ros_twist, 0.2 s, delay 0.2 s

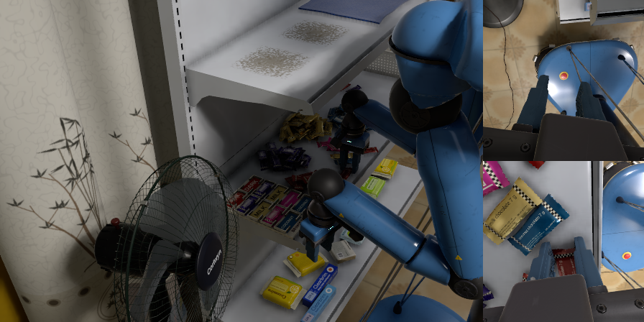R 387 -228 723, 0 0 -100, -100 -6 0, 27. L 268 195 784, 10 -14 -99, -26 -96 11, 36. Base. Camera -126 999 1669, 49 -65 -57, -82 -57 -5

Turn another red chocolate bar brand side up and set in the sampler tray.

right_twist: {linear: {x: 0.007, y: 0.012, z: 0.085}, angular: {x: 0.49, y: -0.36, z: 0.47}}
right_gripper: {position: 0.017}
left_twist: {linear: {x: 0.008, y: -0.007, z: 0.004}, angular: {x: -0.03, y: -0.03, z: 0.00}}
left_gripper: {position: 0.036}
cmd_vel: {linear: {x: 0.000, y: 0.000}, angular: {z: 0.00}}
